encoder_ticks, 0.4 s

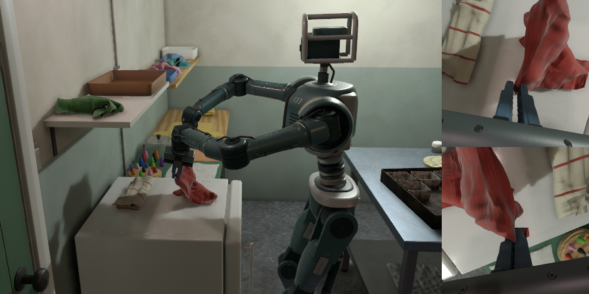R joints 97 23 -111 80 87 -69 -28, 567 -120 136, 21 -4 -98, 98 -5 21, 2. L joints 78 25 -84 79 81 -66 -34, 570 42 137, 20 -33 -92, -98 -8 -19, 8. Torso joints 469. Base. Camera 291 1581 773, 6 -95 -32, -100 -7 0
3150,2314,788,2963,3043,1264,1726,2,2935,2330,1097,2946,2971,1292,1659,8,469,0,0,2048

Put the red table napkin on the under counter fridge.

3087,2282,773,2880,2967,1346,1723,0,2891,2291,1083,2859,2899,1383,1638,5,469,0,0,2048
